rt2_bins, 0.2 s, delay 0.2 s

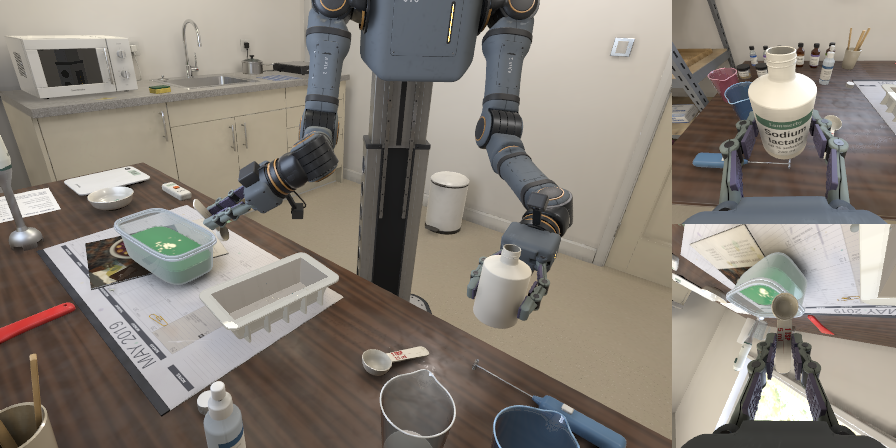R 471 -440 169, -17 -82 -55, 94 4 -35, 20. L 696 18 148, 72 -64 -28, -66 -75 0, 62. Camera 1157 -243 501, -89 4 -45, 3 100 2

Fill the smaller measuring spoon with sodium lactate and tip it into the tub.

0 140 154 123 152 112 120 226 128 128 128 128 128 128 121
